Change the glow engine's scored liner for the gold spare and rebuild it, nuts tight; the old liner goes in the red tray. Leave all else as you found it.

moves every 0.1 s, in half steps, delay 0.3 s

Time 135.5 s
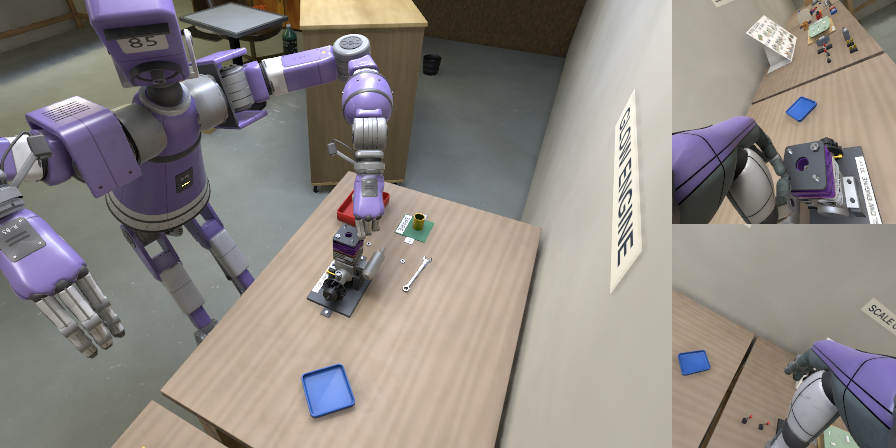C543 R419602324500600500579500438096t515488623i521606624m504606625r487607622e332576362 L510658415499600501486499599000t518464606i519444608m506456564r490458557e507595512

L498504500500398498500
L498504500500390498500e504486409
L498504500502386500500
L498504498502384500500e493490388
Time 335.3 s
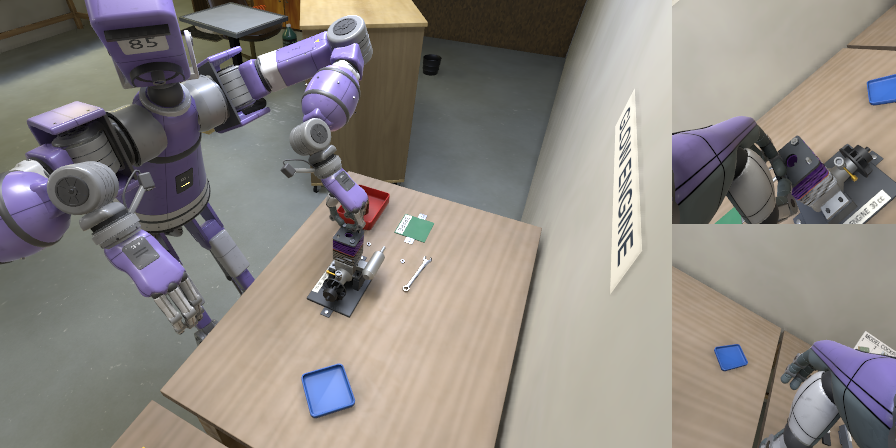C543 R432633348500600500578500438069t515505625i521589625m504589626r488589622e341605349 L502658420500600501431499572000t518465606i519444608m507456566r490458559e506586508

L502502500500572502500t500490495m500500498r500499498e504524512
L502502498498570500500e509542507
L502502500498570500500
L502502500500574502500
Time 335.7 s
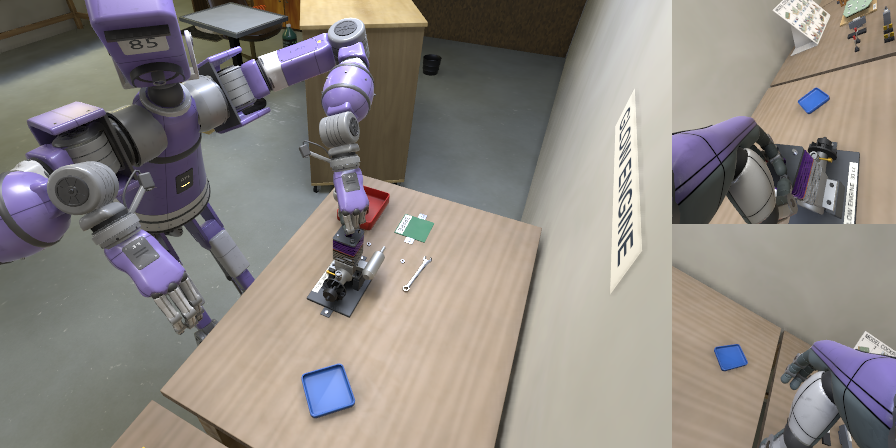C543 R432633348500600500578500438069t515505625i521589625m504589626r488589622e341604349 L502659419500600501485499599000t518465606i519444608m507455565r490458557e505590515

L500502498502586502500
L500502498500596502500
L500502498500606502500e514530421
L500502498500610502500
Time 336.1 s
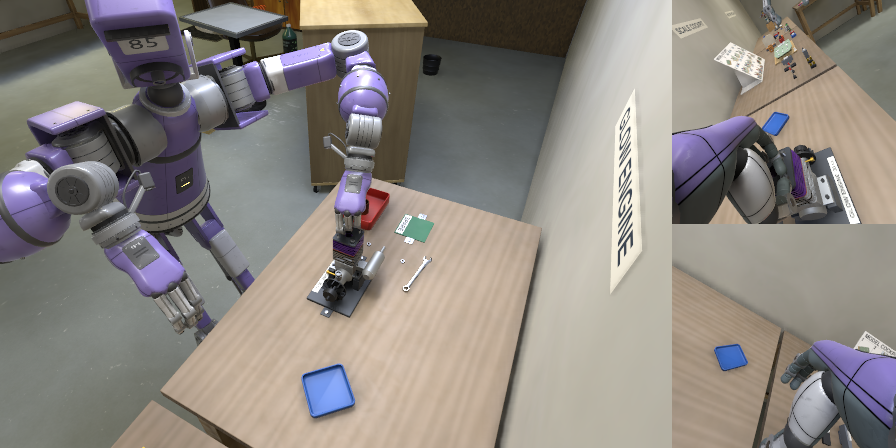C543 R432633348500600500578500438069t515505625i521589625m504589626r488589622e341605349 L502658419501600501538499593000t518464606i519444608m507455563r490457556e508598511

L498502498500612502500e502514397
L498502500500612502500
L498502500502614500500e488502395
L498502500502602500500
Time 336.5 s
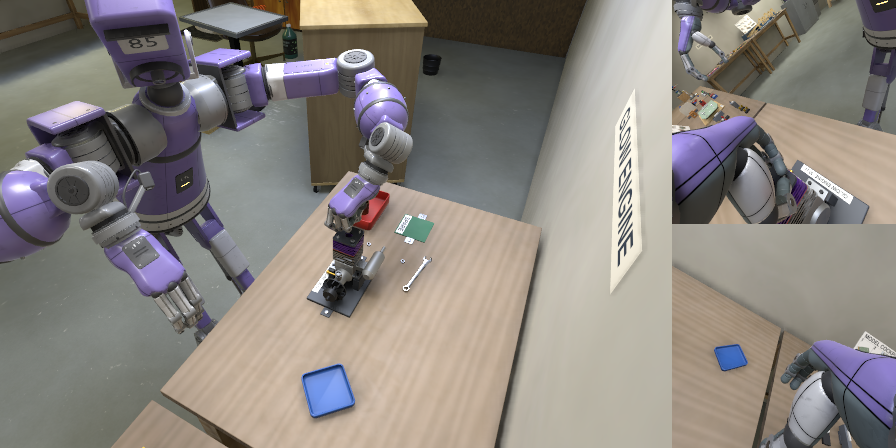C543 R432633348500600500578500438069t515505625i521589625m504589626r488589622e341604349 L501658419501600499592499540000t518464606i519444608m507455563r490457556e510603493

L498500500502562500500
hold
L500500500502504500500
hold
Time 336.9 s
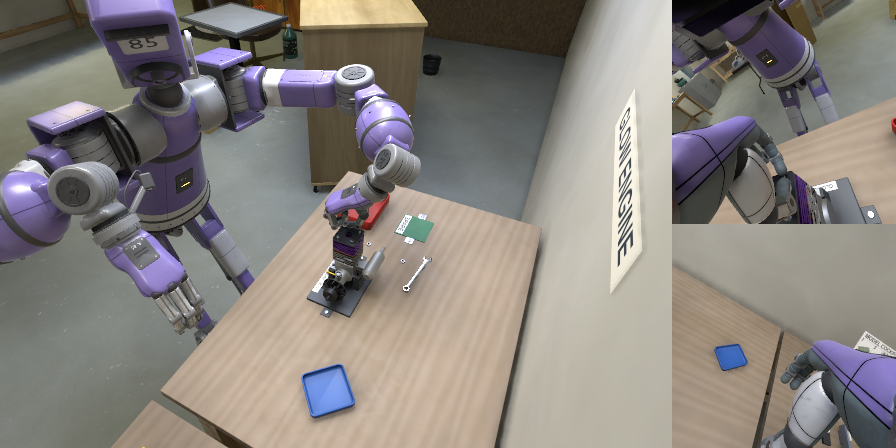C543 R432633348500600500578500438069t515505625i521589625m504589626r488589622e341604349 L501658419501600499594499466000t518464606i519444608m507455563r490457556e507604477

hold
Lt501494497i501508496
L502500500500496500500t500498499i500502499
L502500498500488500500t500501500i500499500
